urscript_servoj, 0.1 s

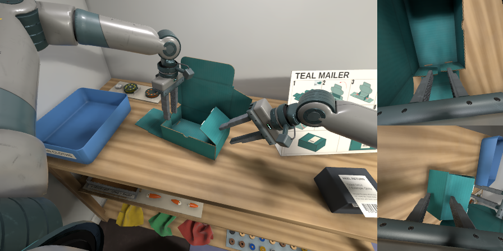R joints 81 32 -84 113 87 -49 86, 554 75 90, 7 69 -72, 8 72 69, 54. L joints 116 47 -122 105 105 -76 135, 577 316 82, -5 1 -100, -99 10 5, 40. Torso joints 575. Base. Head 24 44. Camera 128 45 525, 66 28 -70, 40 -92 1
servoj([1.4222, 0.5593, -1.4747, 1.9795, 1.5104, -0.8605, 1.4991]) # right
rq_move(147) # right
servoj([2.0207, 0.8274, -2.1326, 1.8372, 1.8345, -1.3287, 2.3529]) # left
rq_move(175) # left
set_torso([0.575])
set_base([0.000, 0.000, 0.0000])
set_head([0.4111, 0.7707])

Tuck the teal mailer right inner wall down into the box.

servoj([1.4550, 0.4737, -1.5100, 1.9288, 1.4871, -0.9288, 1.5519]) # right
rq_move(146) # right
servoj([2.0079, 0.8270, -2.1367, 1.8332, 1.8313, -1.3193, 2.3488]) # left
rq_move(172) # left
set_base([0.000, 0.000, 0.0002])
set_head([0.4141, 0.7695])
